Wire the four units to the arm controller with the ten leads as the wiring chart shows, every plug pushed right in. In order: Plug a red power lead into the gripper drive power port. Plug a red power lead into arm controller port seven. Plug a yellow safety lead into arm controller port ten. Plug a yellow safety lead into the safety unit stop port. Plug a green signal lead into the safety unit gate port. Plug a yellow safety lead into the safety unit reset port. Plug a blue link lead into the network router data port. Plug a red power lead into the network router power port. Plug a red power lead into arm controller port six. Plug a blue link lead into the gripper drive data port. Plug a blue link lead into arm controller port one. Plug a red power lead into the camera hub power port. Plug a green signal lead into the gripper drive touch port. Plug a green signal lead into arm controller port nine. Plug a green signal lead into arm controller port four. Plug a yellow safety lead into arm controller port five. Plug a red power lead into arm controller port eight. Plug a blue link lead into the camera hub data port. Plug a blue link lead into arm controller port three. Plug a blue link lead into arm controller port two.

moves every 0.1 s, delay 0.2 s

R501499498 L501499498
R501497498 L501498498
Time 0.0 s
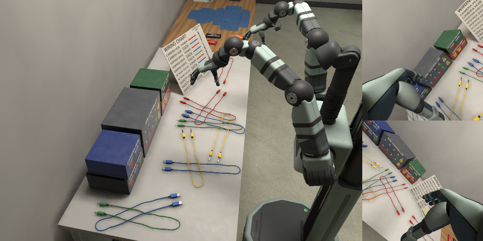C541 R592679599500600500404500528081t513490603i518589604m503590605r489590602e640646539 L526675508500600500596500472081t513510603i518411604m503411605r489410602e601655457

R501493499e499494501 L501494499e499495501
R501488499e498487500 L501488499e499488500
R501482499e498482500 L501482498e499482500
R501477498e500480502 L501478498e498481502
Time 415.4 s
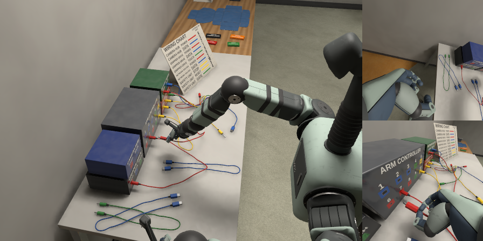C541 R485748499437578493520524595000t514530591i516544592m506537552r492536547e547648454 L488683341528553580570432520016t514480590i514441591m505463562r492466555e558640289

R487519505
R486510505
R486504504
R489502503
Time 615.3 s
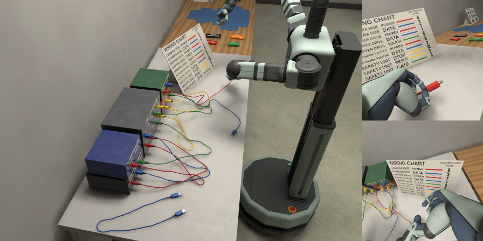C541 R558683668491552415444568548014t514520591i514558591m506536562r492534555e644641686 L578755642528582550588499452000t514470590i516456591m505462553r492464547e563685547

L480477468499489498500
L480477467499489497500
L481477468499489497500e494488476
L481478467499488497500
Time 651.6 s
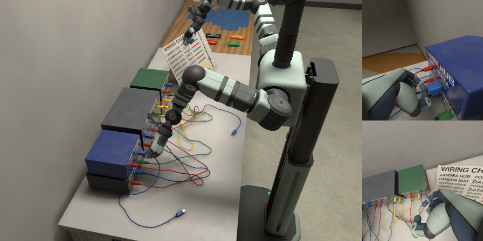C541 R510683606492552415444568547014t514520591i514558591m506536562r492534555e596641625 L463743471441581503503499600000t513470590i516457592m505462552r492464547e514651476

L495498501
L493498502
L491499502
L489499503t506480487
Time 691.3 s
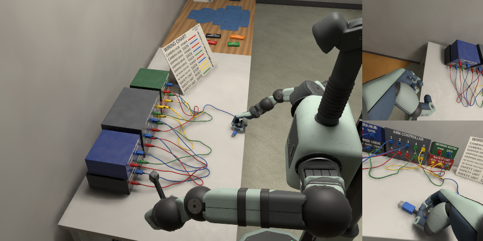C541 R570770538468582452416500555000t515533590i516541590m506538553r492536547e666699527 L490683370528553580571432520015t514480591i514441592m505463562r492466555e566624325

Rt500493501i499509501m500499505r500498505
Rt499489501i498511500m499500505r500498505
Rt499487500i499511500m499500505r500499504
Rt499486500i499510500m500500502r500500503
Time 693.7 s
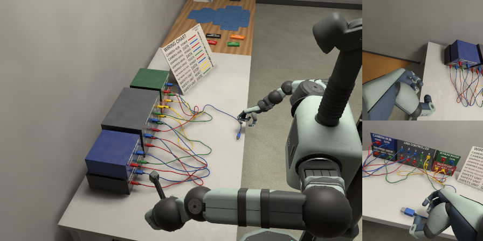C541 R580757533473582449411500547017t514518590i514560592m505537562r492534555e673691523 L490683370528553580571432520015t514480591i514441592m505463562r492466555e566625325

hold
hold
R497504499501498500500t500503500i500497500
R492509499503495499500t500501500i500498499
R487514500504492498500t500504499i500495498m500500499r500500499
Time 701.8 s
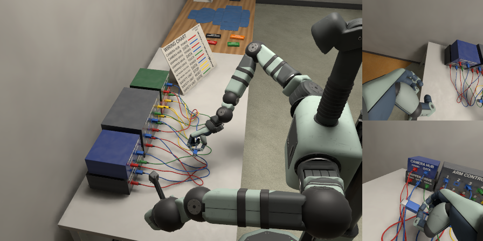C541 R516742474485580442403500525000t514530590i516545591m505538553r492536548e580659539 L490683370528552580571432520015t514480591i514441592m505463562r492466555e566624325

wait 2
R499498503500503500500
R498497506500506500500
R496495509500510501500
R494493513500514501500
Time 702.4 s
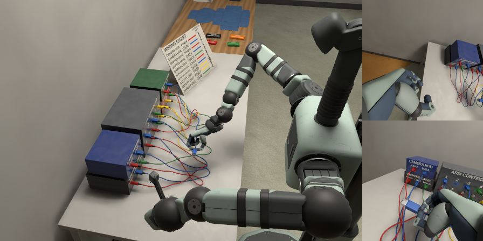C541 R515741475483580442404500528000t514530590i516545591m505538553r492536548e580658539 L490683370528552580571432520015t514480591i514441592m505463562r492466555e566624325

R493492514500517500500e498495498
R492492515500518499500e494492494
R491492515500518500500t501505498
R491492515500517500500t501506498i501495498
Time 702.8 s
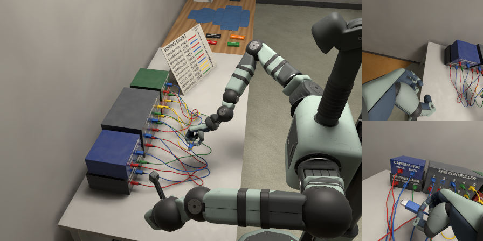C541 R511739481471580447413500548000t514530590i516545591m505538553r492536548e580657539 L490683370528553580571432520015t514480591i514441592m505463562r492466555e566624325

R491491515500517500500t501507497i501494497r500501499
R491491515500518500500t501504498i501496498
R492493514500518501500t501505498i501495498
R493495514500518500500t501506497i501494497
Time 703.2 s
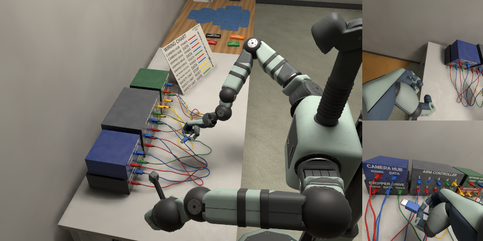C541 R506735488458580457428500570000t514530590i516544591m505538553r492536547e576652534 L490683370528552580571432520015t514480591i514441592m505463562r492466555e566625325

R493498514500518500500t501507497i501493497
R493500513500518500500t501508496i501492496
R494501513500518500500t502510496i502491495
R495502513500518500500t502510495
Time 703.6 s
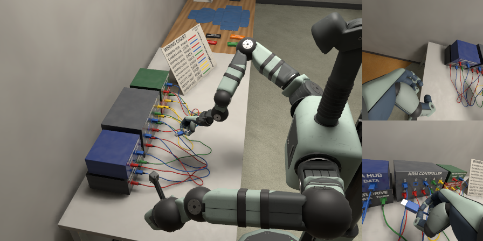C541 R502734495448580470450500587000t514530590i516544591m505538553r492537547e568648526 L490683370528552580571432520015t514480591i514441592m505463562r492466555e566624325

R495502513500518500500t502510495m500500499
R495503514500518500500t502509496
R495503514500518500500t502508496i502492495
R494504513500517500500t502505498i501495497e486502477
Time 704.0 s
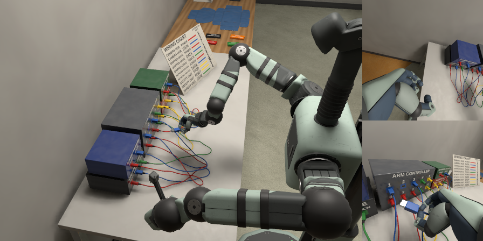C541 R499734501442580485475500597000t513531590i516544592m505538553r492537547e560650516 L490683370528552580571432520015t514480591i514441592m505463562r492466555e566624325

R490506512500516500500e485501472
R487509512500515500500m500500501e486506473
R485513511500514500500r500499500e486510472
R483514511500512500500e487516476
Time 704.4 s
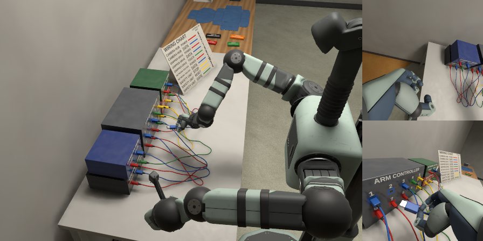C541 R495737508440580501501500600000t513530590i516544592m505538552r492537547e554651506 L490683370528553580571432520015t514480591i514441592m505463562r492466555e566624325

R481513510500510500500e489521482
R482512509500508500500e491522485
R483508507
R484504505500501500500
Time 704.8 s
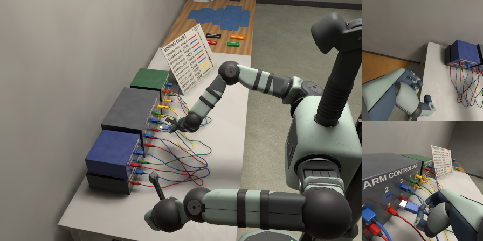C541 R486743512441580511519500598000t513530590i516544592m505537553r492536547e548658496 L490683370528552580571432520015t514480591i514441592m505463562r492466555e566624325

R488502504
R493501503
R498500502
hold
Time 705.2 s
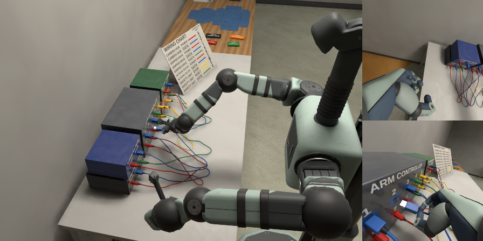C541 R479745514441580513521500598000t513530590i516544592m505538553r492536547e546663492 L490683370528552580571432520015t514480591i514441592m505463562r492466555e566624325

hold
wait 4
R502499502
hold
hold
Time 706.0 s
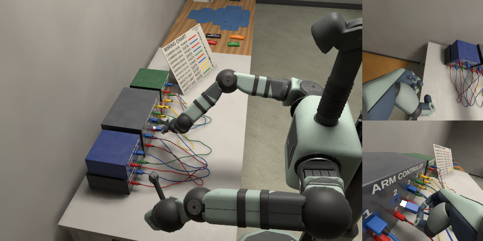C541 R479745514441580513521500598000t513530590i516544592m505538553r492536547e546664492 L490683370528552580571432520015t514480591i514441592m505463562r492466555e566624325

hold
R501500500498502500500
R500501501496504499500
R499502501494506498500
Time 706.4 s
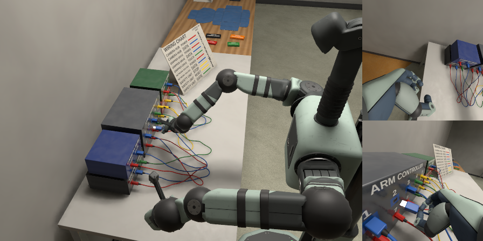C541 R479745515441580512521500598000t513530590i516544592m505537553r492536547e546664492 L490683370528552580571432520015t514480591i514441592m505463562r492466555e566624325

R498503501492507498500
R498503502492507498500
R499503502492506498500
R500502501494505498500
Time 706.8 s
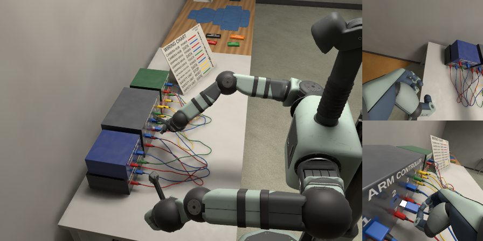C541 R478747515445583510530509595000t513530590i516544592m505538553r492536547e546666492 L490683370528552580571432520015t514480591i514441592m505463562r492466555e566624325

R500501501495504499500
hold
R502500501499501500500
hold
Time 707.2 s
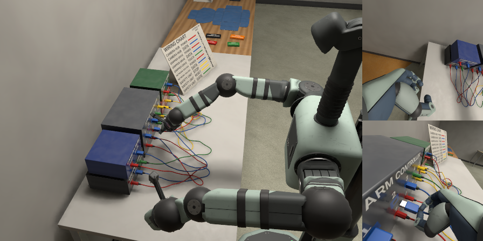C541 R477748515447585506537517591000t513530590i516544592m505538553r492536547e546668491 L490683370528552580571432520015t514480591i514441592m505463562r492466555e566624325

hold
R499498501500500499500
R496498502
R495498501499500499500
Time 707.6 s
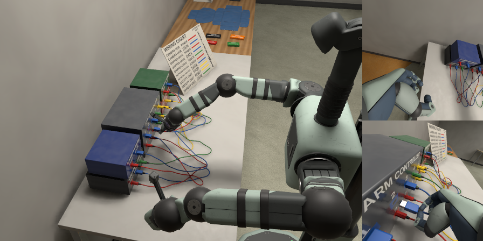C541 R476748515448585506538517591000t513530590i516544592m505538553r492536547e545669490 L490683370528552580571432520015t514480591i514441592m505463562r492466555e566624325

R496498502
R497499502
R498499502
R500499501
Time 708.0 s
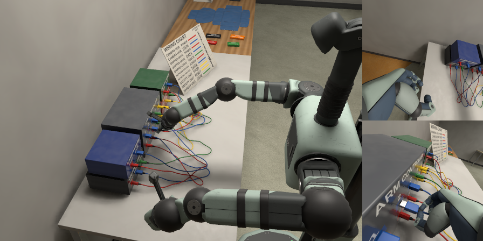C541 R474747515449586506538517591000t513530590i516544592m505538553r492536547e545671488 L490683370528552580571432520015t514480591i514441592m505463562r492466555e566624325

hold
Rt502507497i501494496
Rt502508497i501493496
Rt502509496i502491495
R501497501501500502500t503510495i502491494
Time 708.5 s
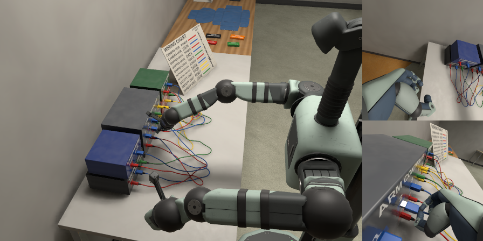C541 R473748515449586505538517591000t513530590i516544592m505538553r492536547e545672487 L490683370528552580571432520015t514480591i514441592m505463562r492466555e566624325

R500496501502501505500i502490494
R500495500502501506500m500500499r500501500
R499495500502501505500
hold
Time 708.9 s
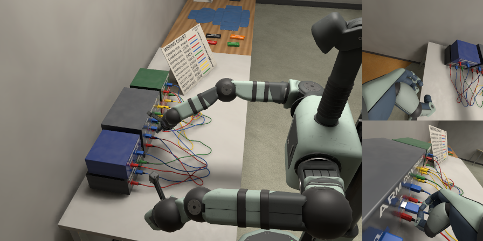C541 R473747515445583507538517591000t513531590i516544592m505538553r492536547e545671488 L490683370528552580571432520015t514480591i514441592m505463562r492466555e566624325

R500498500500500502500
hold
hold
R498498501t503512494i502488493m500500501
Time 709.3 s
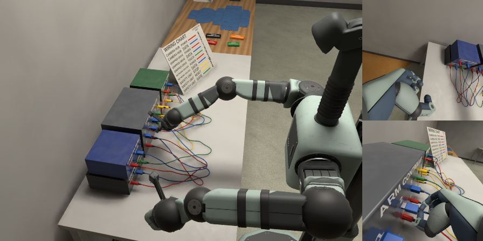C541 R473746515442581509538517591000t513531590i516544592m506537552r492537547e545670488 L490683370528552580571432520015t514480591i514441592m505463562r492466555e566624325

R496498501t505519489i504483487r500499501
R495498501t505521486i504481484
R494498501
R492498502r500500499
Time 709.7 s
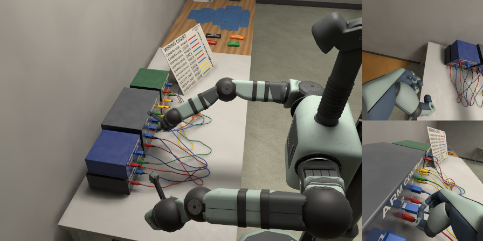C541 R472746515442581509538517591000t512531590i516544592m506537553r492536547e545671488 L490683370528552580571432520015t514480591i514441592m505463562r492466555e566624325

R491497502
R490497502
R492497501
R492495501
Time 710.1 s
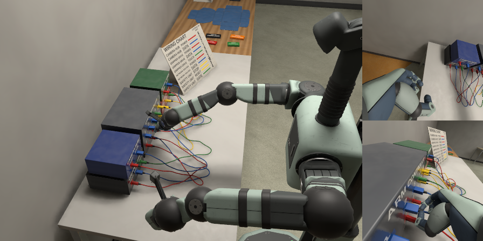C541 R470746516443582509539517591000t512532590i516544591m506537553r492536547e545674485 L491683370528552580571432520015t514480591i514441592m505463562r492466555e566624325

R492496502
R492496502501499501500
hold
hold
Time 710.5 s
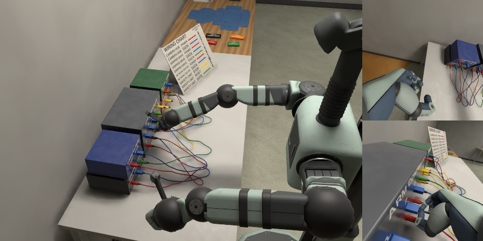C541 R470746515443582509539517591000t512532589i516544591m506537553r492536547e544676483 L491682370528552580571432519015t514480591i514441592m505463562r492466555e566624325

R498498501
R502498500i505481486
R502498499t505513492i503488491m500500502r500500502
Rt503500499i500502498m500498504r500498505
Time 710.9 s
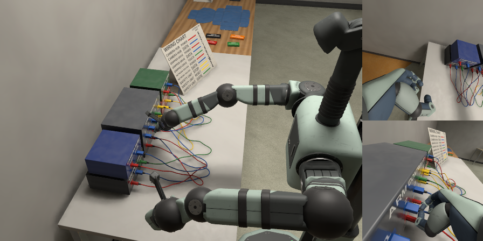C541 R470746515443581510538516591000t512532590i516544591m506537553r492536547e544675484 L490683370528552580571432520015t514480591i514441592m505463562r492466555e566624325

Rt502490502i498513501m500499508r500497506
Rt502487502i498514501r500498506
Rt501487503i498512501r500500506
Rt501493500i500504500m500501502r500501505
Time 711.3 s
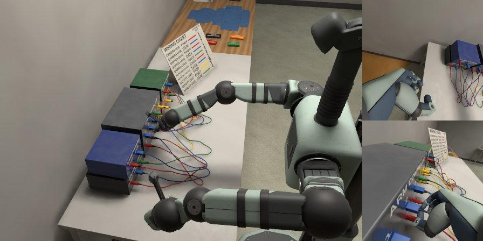C541 R470746515442581509538516591003t513529590i515552591m506536559r492533552e544673486 L490683370528552580571432520015t514480591i514441592m505463562r492466555e566624325

Rt500499499
R503499501i500499500r500501502
R506495501
R510490500
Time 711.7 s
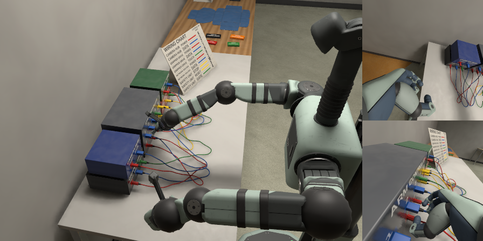C541 R470746515442581509538517591016t514520590i514559592m506537562r492534558e544672486 L490683370528552580571432520015t514480591i514441592m505463562r492466555e566624325

R516483498r500500499
R521477497r500500498
R521474498498497501500
R519473500497494501500
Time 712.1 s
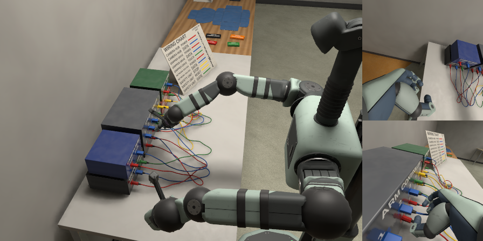C541 R475740514442581509538517591015t514520590i514559592m506537562r492534558e546666490 L490683370528552580571432519015t514480591i514441592m505463562r492466555e567624325

R517473503495490502500r500499499
R515473505493487502500
R516473506492485502500
R519472507492484502500
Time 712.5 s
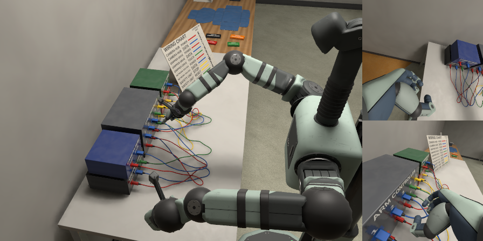C541 R484727514440580495524524594015t514520590i514559592m506537562r492534556e556647507 L490683370528552580571432519015t514480591i514441592m505463562r492466555e566624325

R521470508492484502500e541484541
R523470508492485501500e544490539
R525471509492485501500
R525471509492484501500
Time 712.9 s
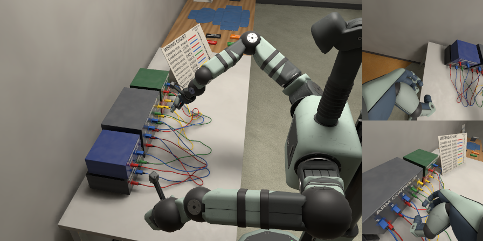C541 R491716516441576474503535594015t514520590i514559592m506537562r492533555e569640521 L490683370528552580571432519015t514480591i514441592m505463562r492466555e566624325

R526471509492484500500
R526472509492484500500
R526473509492485500500
R525474508492485499500
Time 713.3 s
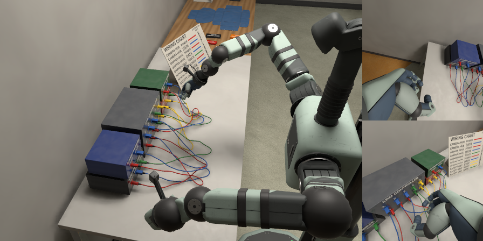C541 R502703519449571451481546587015t514520590i514559592m506537562r492533555e590638536 L490683370528552580571432520015t514480591i514441592m505463562r492466555e566625325

R524476508492484499500
R522478507493484499500
R520480507493485498500
R518483506492485497500
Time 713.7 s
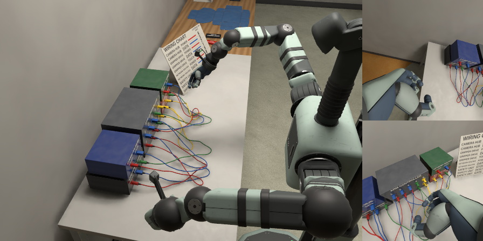C541 R513692522464564432461556573015t514520590i514559592m506537562r492533555e606642543 L490683370528552580571432520015t514480591i514441592m505463562r492466555e566625325

R516485505492485497500
R513487503493485498500
R508491502495489499500
R505494501497493499500
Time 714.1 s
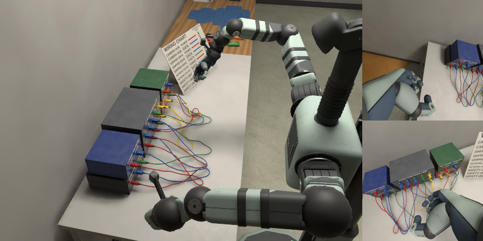C541 R521685524483556419449565556015t514520590i514559592m506537562r492533555e610643544 L490683370528553580571432520015t514480591i514441592m505463562r492466555e566625325

hold
hold
hold
hold
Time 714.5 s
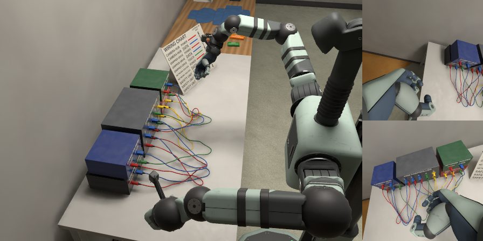C541 R523682524491553415445568548015t514520590i514559592m506537562r492533555e609641543 L490683370528553580571432520015t514480591i514441592m505463562r492466555e566625325

hold
R501500499
hold
R501500499
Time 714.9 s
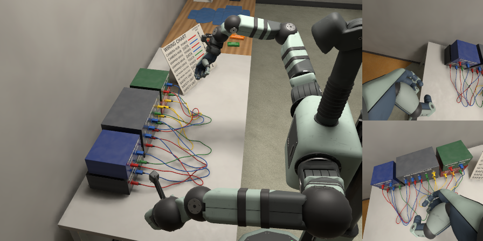C541 R523682524491553415445568548015t514520590i514559592m506537562r492533555e609641543 L490683370528553580571432520015t514480591i514441592m505463562r492466555e566625325

hold
hold
hold
hold
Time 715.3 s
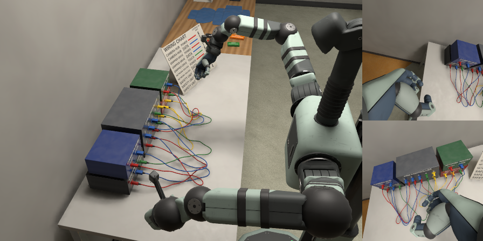C541 R523683524491553415445568548015t514520590i514559592m506537562r492533555e609641543 L490683370528553580571432520015t514480591i514441592m505463562r492466555e566625325

done
